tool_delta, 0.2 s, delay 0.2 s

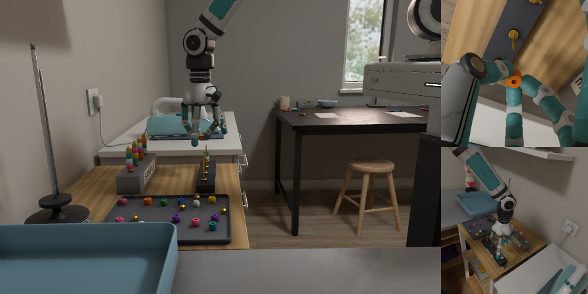R -57 197 936, 0 100 -1, -90 0 44, 12, tips 0 -14 146, 90 -29 145, 8 11 146, -9 11 146, -89 -29 145. Base. Camera 313, 0 24 97, 100 2 0

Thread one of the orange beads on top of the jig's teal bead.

R462508500500499502488t500507497i500500500m496494496r503496498l500500500 B500500500
